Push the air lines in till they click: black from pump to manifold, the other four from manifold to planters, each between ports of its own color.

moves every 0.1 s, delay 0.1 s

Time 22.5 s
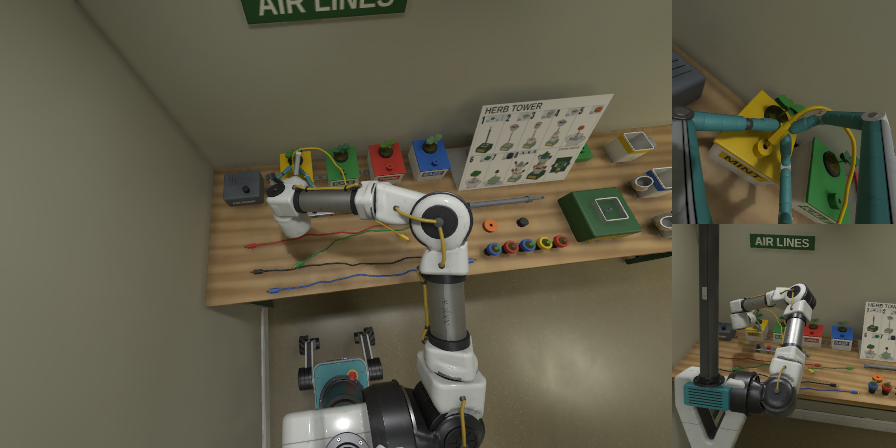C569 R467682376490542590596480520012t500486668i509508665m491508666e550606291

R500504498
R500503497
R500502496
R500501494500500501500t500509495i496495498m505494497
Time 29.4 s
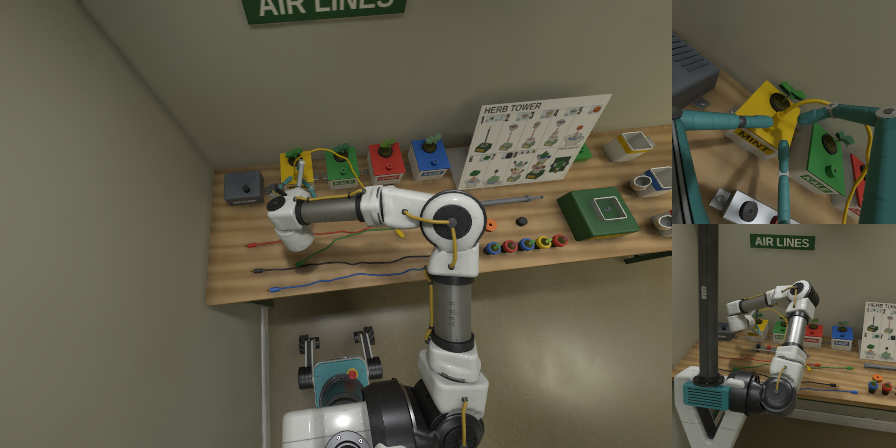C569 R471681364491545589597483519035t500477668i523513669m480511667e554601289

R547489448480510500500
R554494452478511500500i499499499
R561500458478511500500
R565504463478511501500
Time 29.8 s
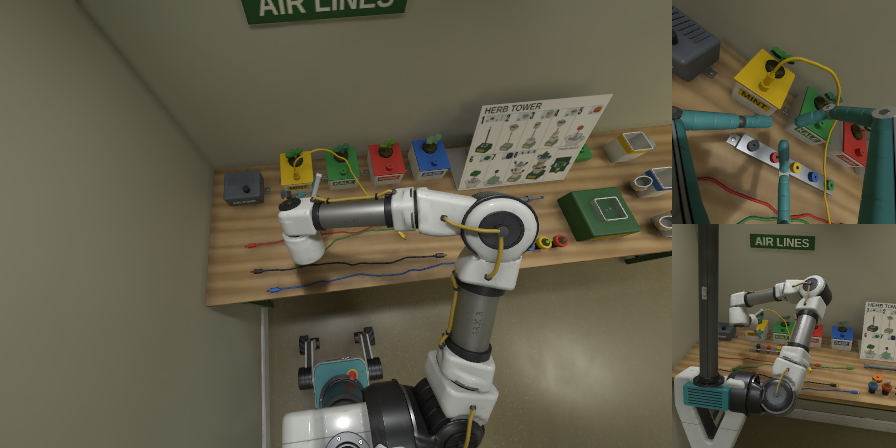C569 R486677346499562578598487512032t500477668i520511668m480511667e568594284

R567508468479511501500e563509487
R569511472479511501500e563515486
R570515476479511500500e562518484
R570517479479510500500
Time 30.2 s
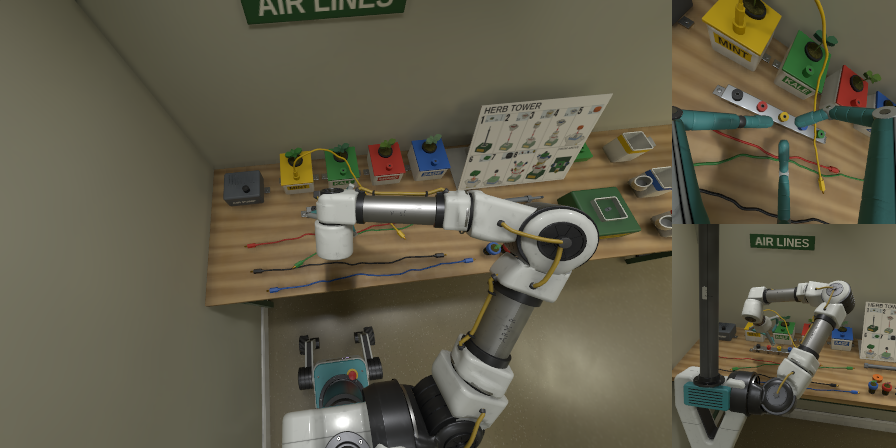C569 R506680335506577563599490503032t500477668i520511667m480511667e588596279

R571519482479510500500
R570520484479511501500
R569523486478512501500e550532481
R567525487477512501500e542531482
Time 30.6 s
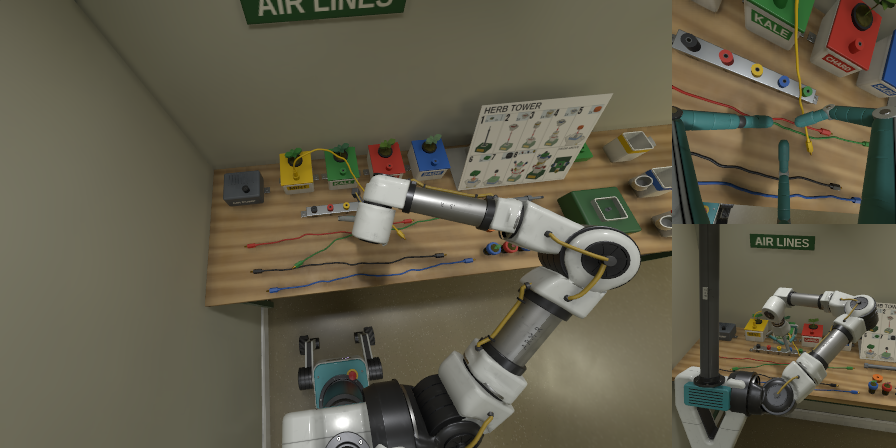C569 R533688326511591539599491493032t500477668i520511667m480511667e608604273

R561525490477511500500
R555525491479510500500
R544524494482509500500
R534521495487507500500
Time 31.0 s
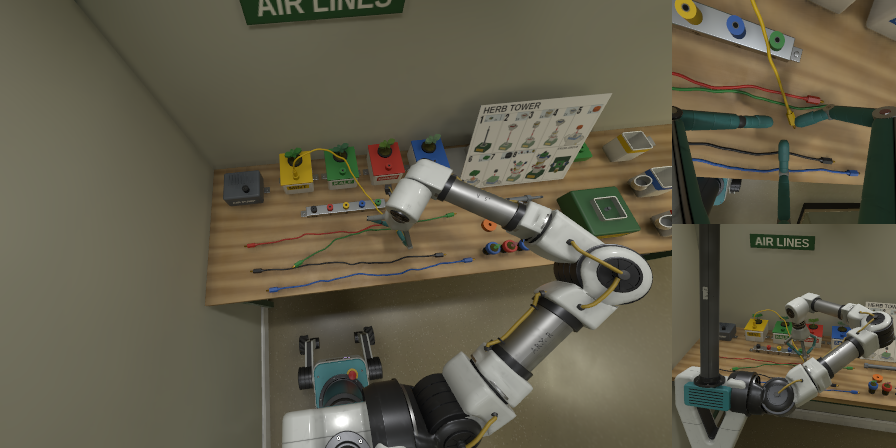C569 R554697321514598513598489483032t500477668i520511667m480511667e620614268

R522516497491505500500
R513511498
R506506498
hold
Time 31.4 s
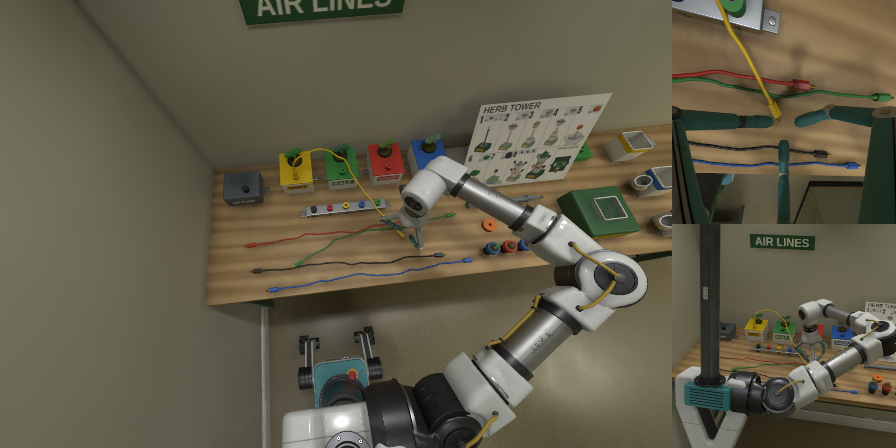C569 R563704319513599499597487478032t500477668i520511667m480511667e624620266

hold
hold
R497501500501504500500
R494503501502509501500
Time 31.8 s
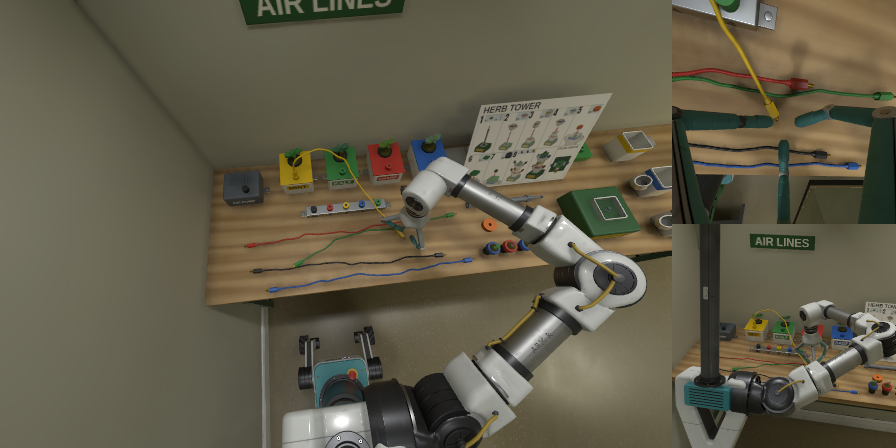C569 R564705319514599499596486477032t500477668i520511667m480511667e624620266

R489507503503516503500e498501503
R486510504504520504500
R487515504504520504500
R490520502504516503500
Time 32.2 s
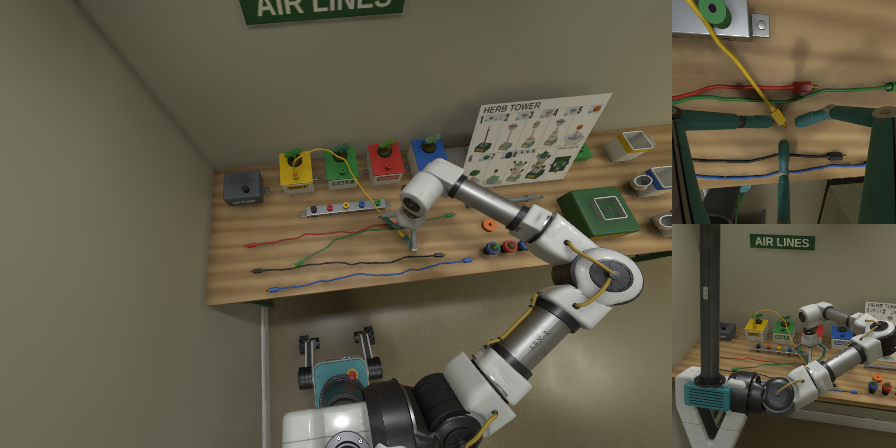C569 R560708320511599500591490460032t500477668i520511667m480511667e623620267

R494522501
R496520500
R498515499
R499511499500501500500
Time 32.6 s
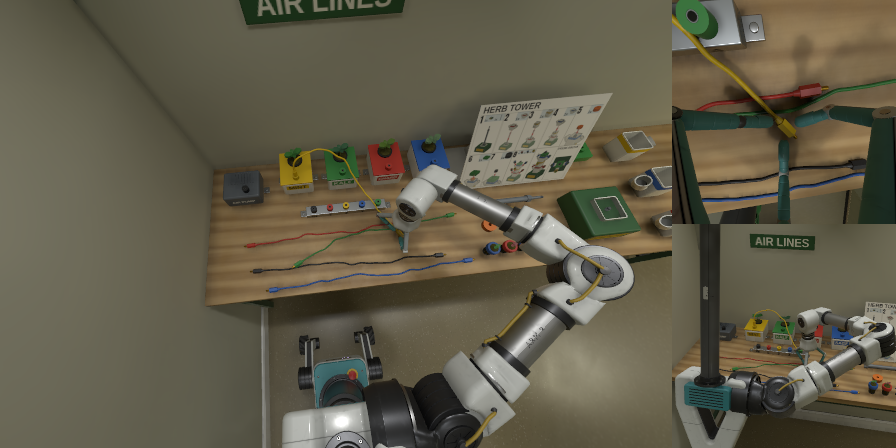C569 R558714321509600501587493450032t500477668i520511667m480511667e623623269

hold
hold
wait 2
Rt500505500i496498500m504498500
hold
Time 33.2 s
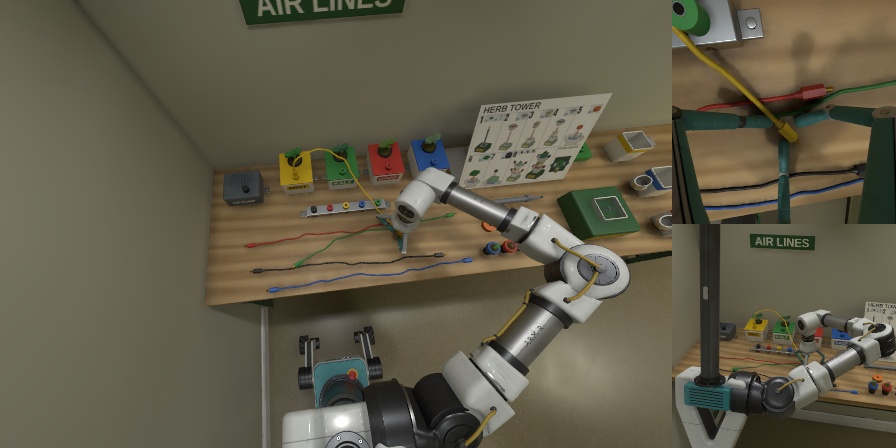C569 R558717321509600501586493450032t500478667i520511667m480511667e623624270

Rt500505500i496498500m504498500
Rt500505500i496498500m504498500
Rt500505500i496498500m504498500
Rt500505500i499500500m504498500
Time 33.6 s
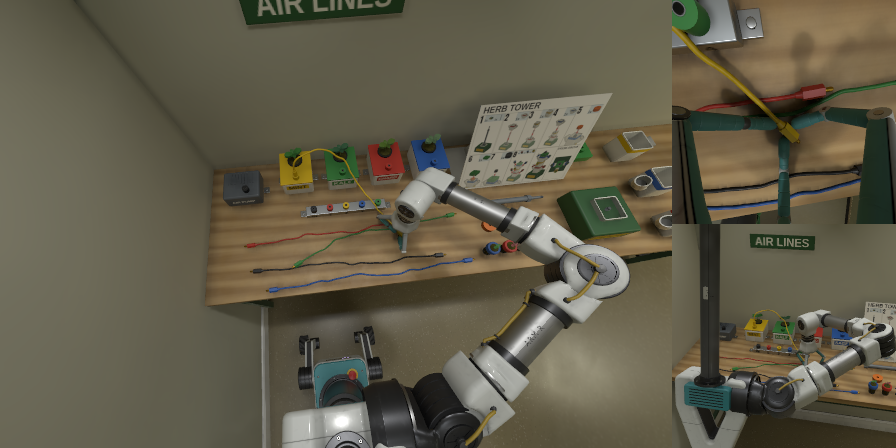C569 R558717321509600501586493450020t500484668i515509667m485508667e623624270

Rt500502499i497498499m502499499
Rt500504496i493496495m506497496
Rt500507494i488493493m510495494
Rt500508494i489493493
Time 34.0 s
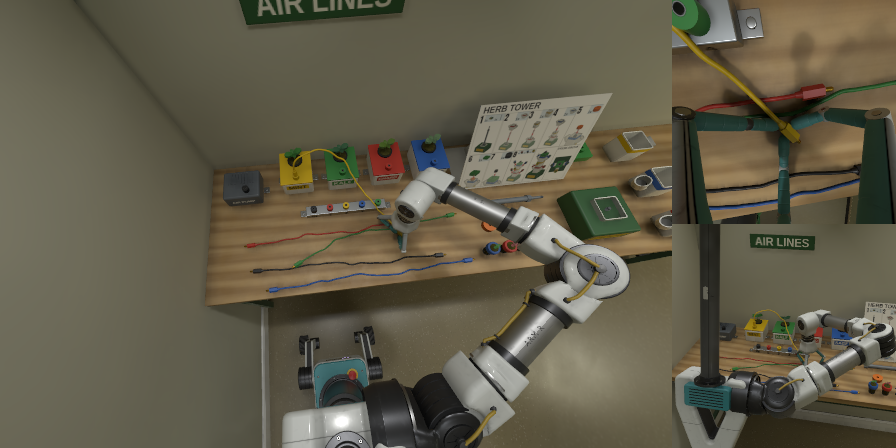C569 R558717321509600501586493450016t500487667i514508667m488507667e623624270

Rt500508496i489493495m509495496
Rt500505499i492495497m505498498
Rm505498498
Rt500505498m506499498
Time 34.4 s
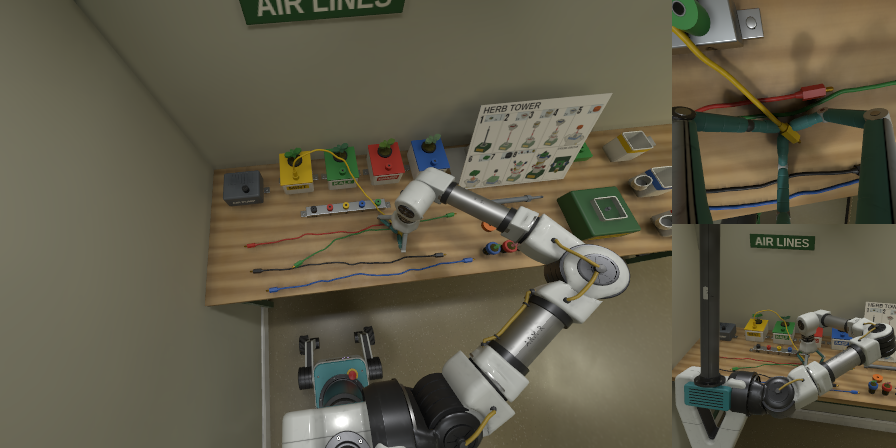C569 R558717321509600501586493450011t500489665i513508666m490504665e623624270

R499498499i491494496m506498498
R499496499
R499491499
R498484499501500500500
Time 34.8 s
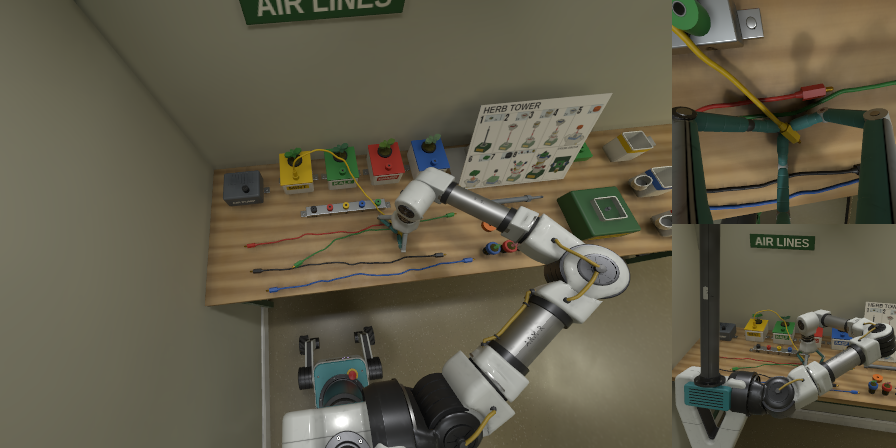C569 R558717321509600501586493450012t500489666i513508667m490504666e623624270

R496475501503501501500
R492467503506502502500e504489491
R486462506511505504500e505487489
R479460510517507506500e506486487
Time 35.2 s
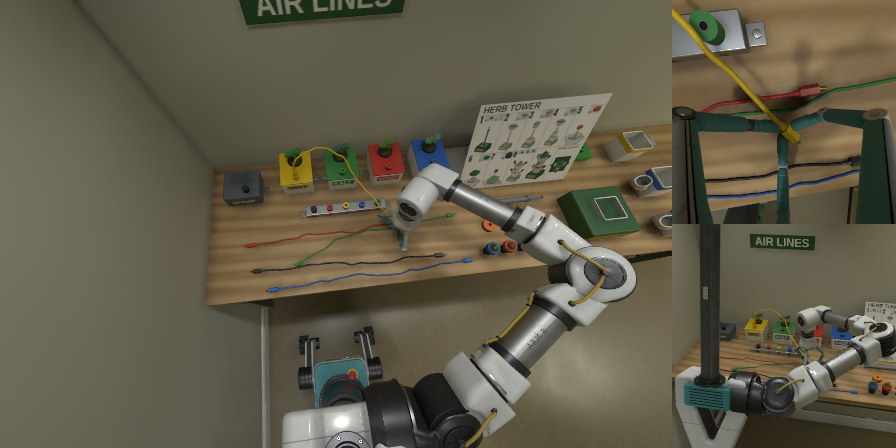C569 R557710322508600504586496449012t500489666i513508667m490504666e623622268

R471461514522510508500
R465465517526512510500
R459470521529513511500
R455475523530513511500
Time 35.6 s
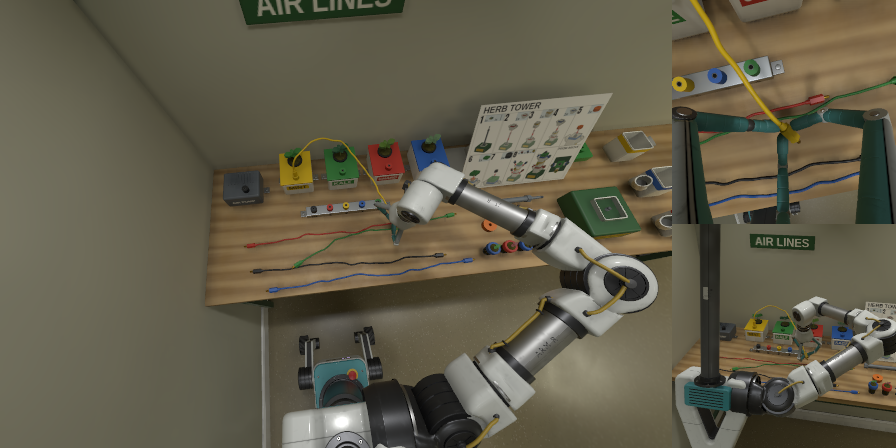C569 R550699327502598522581511442012t500489666i513508667m490504666e624616265

R452480524531513511500
R451484525531513511500e469481520
R451488525531513511500
R452492524531513511500
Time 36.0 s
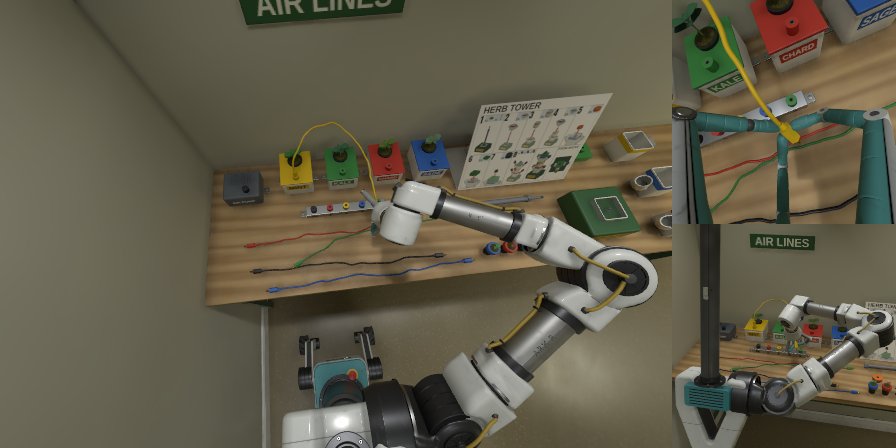C569 R536691337497584554569541440012t500489666i513508667m490504666e617611268

R455497523529513511500
R458503521528512511500t500506497i491494495m507498497
R464507518524510510500
R470510514519507508500t500507496i490493494m508497496
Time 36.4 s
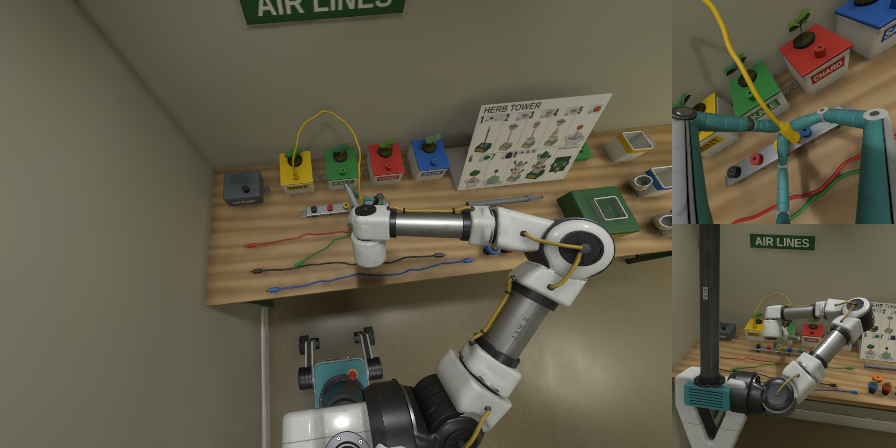C569 R520687348500558581552570451012t500489666i512508667m490504666e600608280

R478510509513505505500t500506497i491493495m507498497e466515523
R486509505e477510514
R492506502i491494496
R497503501
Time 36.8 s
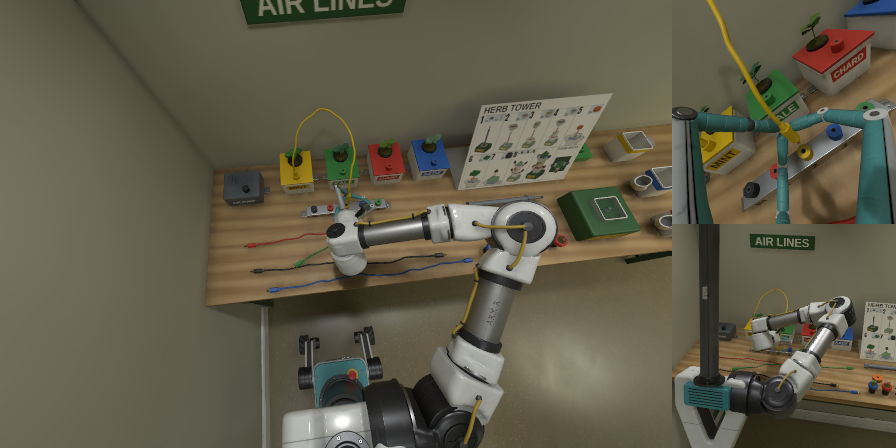C569 R512690353502543590543581460011t500490666i512508667m490504666e587613289

hold
hold
hold
hold
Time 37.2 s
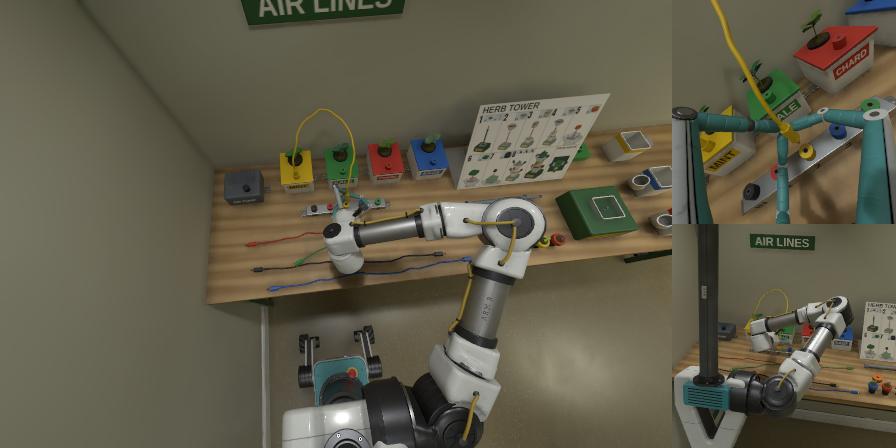C569 R511692355502542591543581461011t500490666i512509667m490504666e586614291

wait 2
R498503497
R497508496
R497512497
R498512498
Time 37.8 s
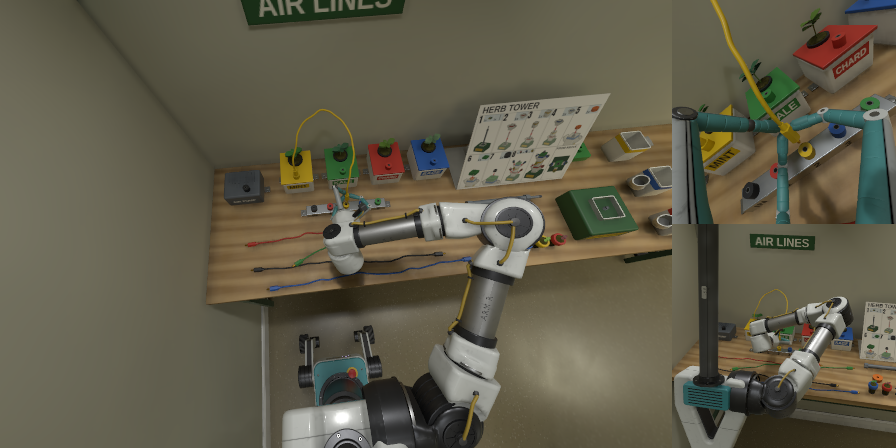C569 R511693355502542591543581461011t500490666i512509667m490504666e585615292

R499510499
R499508499
R499506499
R499505499
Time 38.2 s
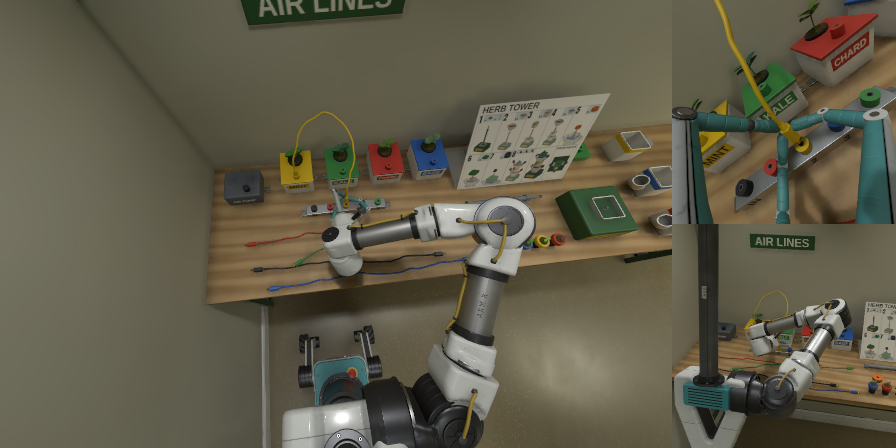C569 R510697354502542591543581461011t500490666i512509667m490504666e584618293

R500503498500500501500
R500502498
R500501496500501503500
R500501495501501504500
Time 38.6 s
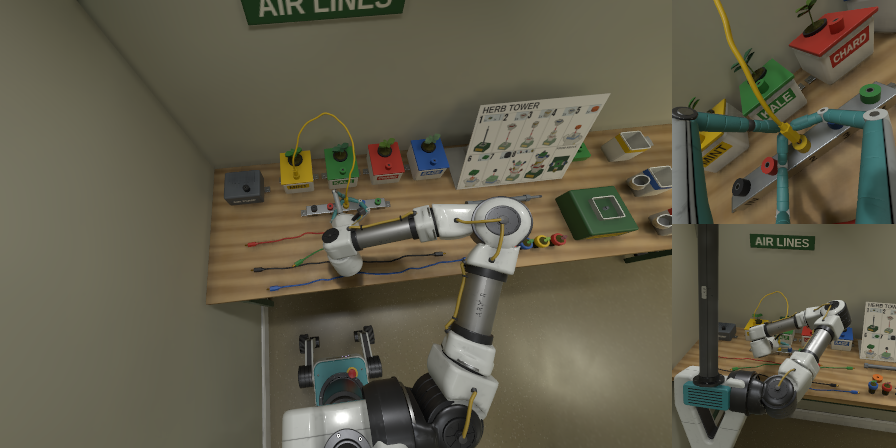C569 R510699354502542591543582461011t500490666i513509668m490503665e584619294

R500501495t500506497i490493494m507498497
Rt500507496i488492493m508498496
R500501498500501500500t500508496i487492493m509497495
hold
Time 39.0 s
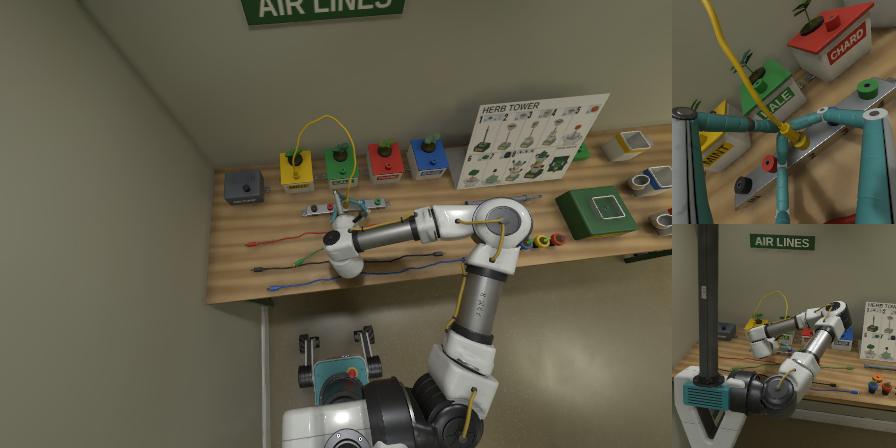C569 R510699354501542591539583461010t500490666i513508667m491503666e585620294

hold
hold
hold
Rt500514492i481488488m516495491
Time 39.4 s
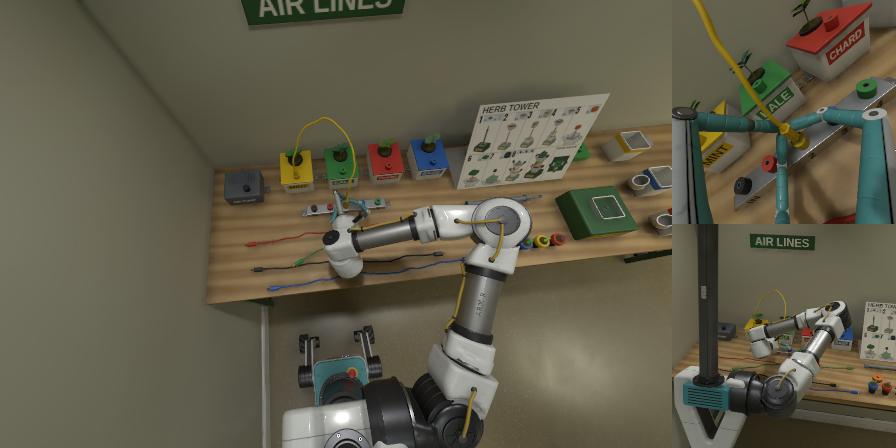C569 R511699354502542591539583461010t500490666i512508667m491502665e584620294

R500502499t500520485i473484480m523490483
R500503499t500521485m523490483
R500505499t500519487i473483479m522492485e500503502
R499506500t500517490m520495490e498502502
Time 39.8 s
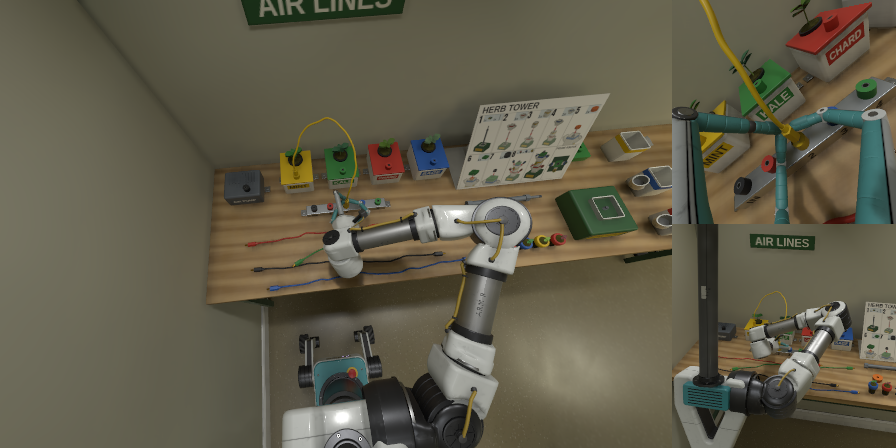C569 R511699354502542591539583461006t500493663i512509667m493498662e585620294

R499507500i473481479
hold
R500507500
Rm521497490
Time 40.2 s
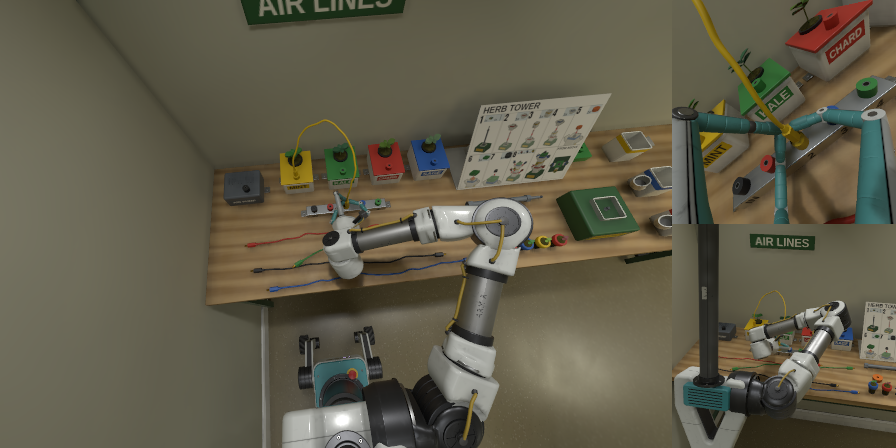C569 R511699353502542591539583461006t500492663i512508667m493498662e584619294

hold
hold
hold
hold
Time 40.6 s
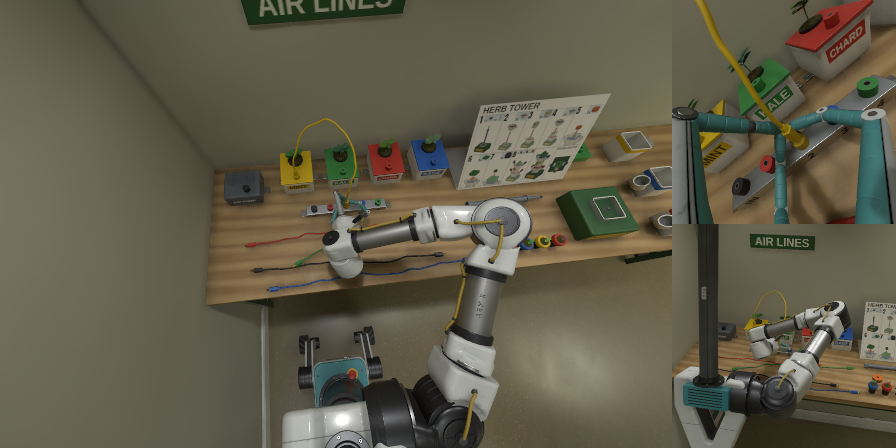C569 R511700354502542591539583461006t500492663i512508667m493498662e584620294

Ri473482478m521498490
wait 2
R500507499
R501508499i473482477m521499491
R501510499
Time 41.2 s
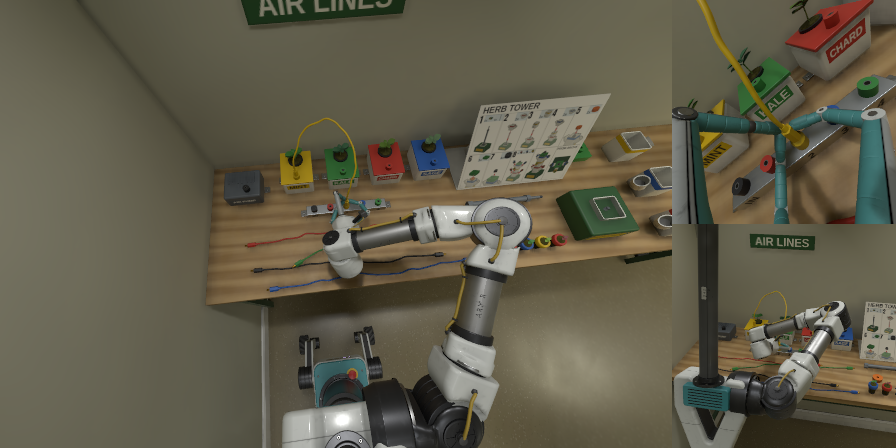C569 R511700354502542591539583461006t500492663i512507667m493498662e584620294

R501511499
R501512499t500519488i473484481m520494488
R501512499
Rt500517489i473489483m519494486
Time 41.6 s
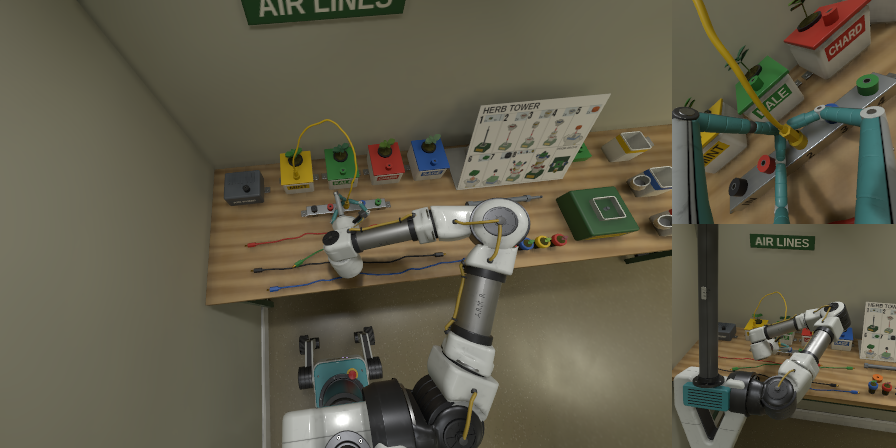C569 R511701354502542591539583460003t500493663i512502664m495497663e584621294

Ri474492486
hold
hold
hold
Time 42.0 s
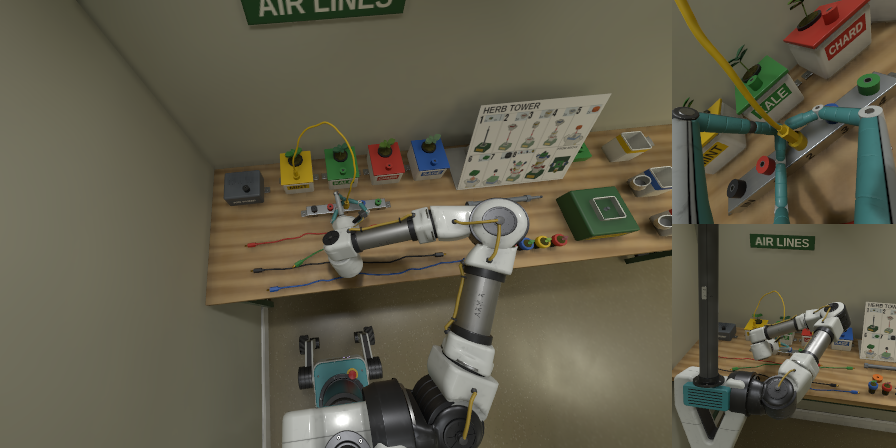C569 R511702354502542591539583460003t500493663i512501664m495498663e584621294

hold
R500504497
R499501498
R499499498i473493486
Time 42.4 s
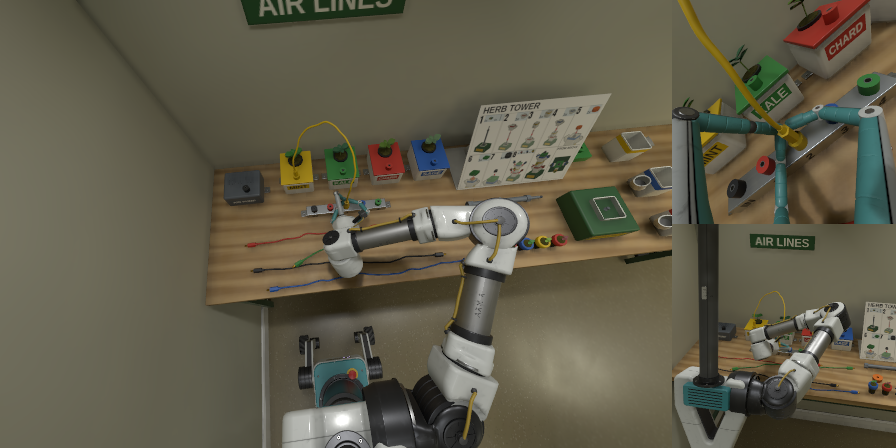C569 R511702354502542591539583460003t500493663i512502664m495498663e584621294

R499497498
R499497498501500501500
hold
hold
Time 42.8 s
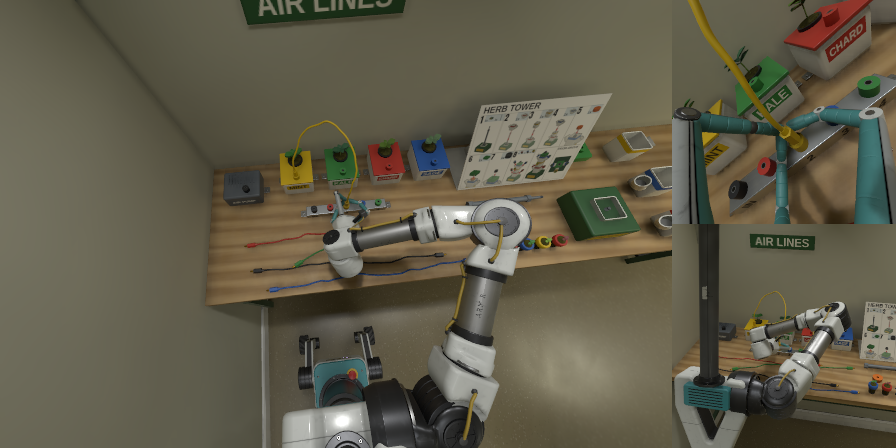C569 R511701354502543590539583460002t500495663i511504665m495499663e584620293

Rt500518489i477489483m522490486
Ri478489484
Rt500496505i500501503m500502505
Rt500500505i497499503m503500504
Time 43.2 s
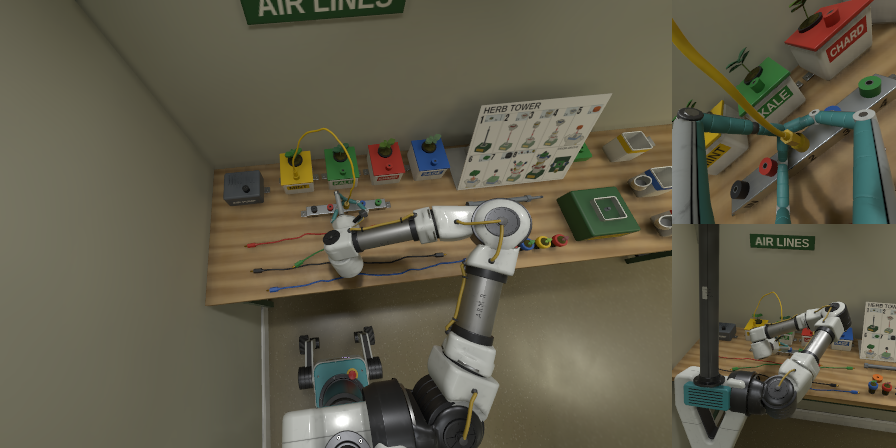C569 R511700354502542591538583461000t500496663i505502665m495501663e584620293

R499499499
R499498500t500501500i496500498m503500499
Rt500511492i485493489m514493490
Rt500519486i476487481m523487482
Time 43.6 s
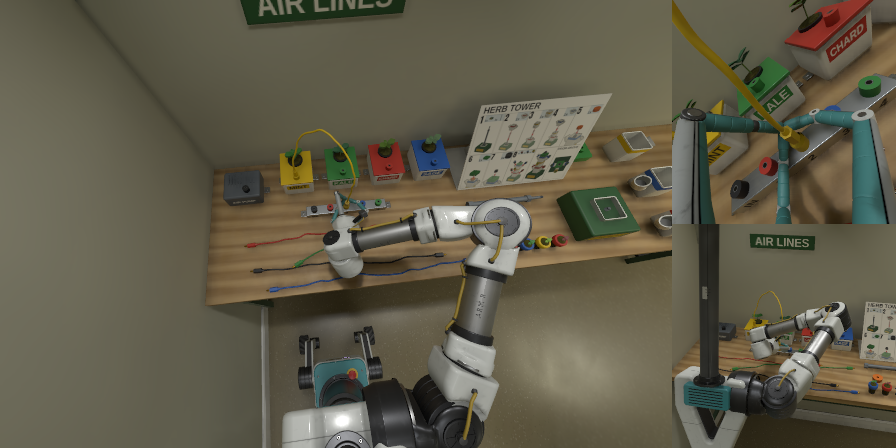C569 R511700354502542591538583461000t500494668i506502669m495502668e584620293

Rt500522483i472485476m527485478
Ri473485477
Ri473485478
Rt500519484i474486478m526485479
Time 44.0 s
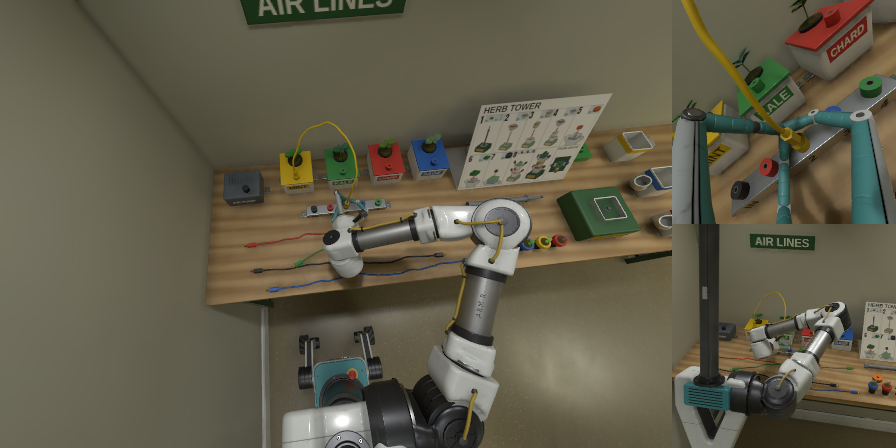C569 R511700354502542591538584461000t500497666i504502667m496503667e584620293

Ri474487479
Rt500518484m525486480
Ri475488479
Rt500514486i478490482m522489483
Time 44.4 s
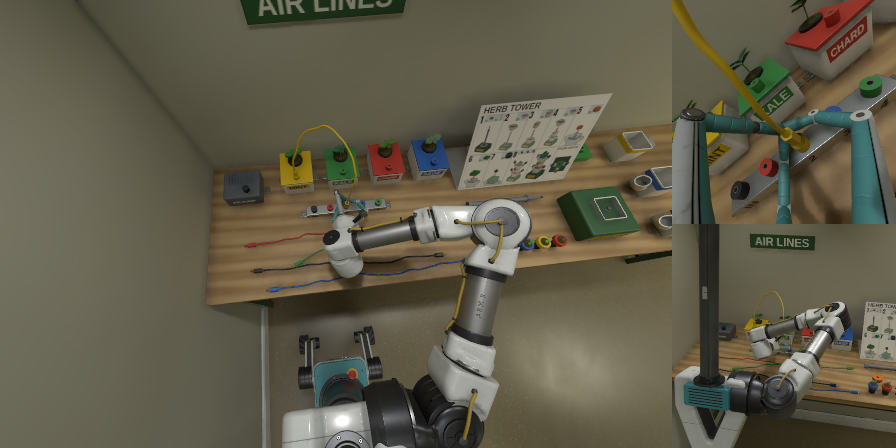C569 R511700354502542591538584461000t500496665i504501667m496502666e584620293

Rt500500494i493499493m507498493
Rt500484500i511510501m489508501
Rt500479503i518515504m482513504
Rt500483505m484511504
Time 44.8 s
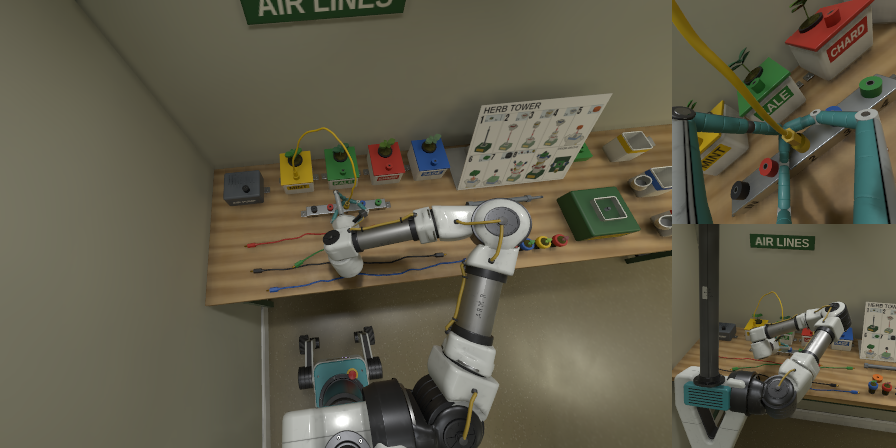C569 R511700354502542591538584461010t500486663i509505666m492506665e584620293

Ri510507502m489507503
Rt500500501i502500500
Ri499498499m493506502
Rt500501500m493506502
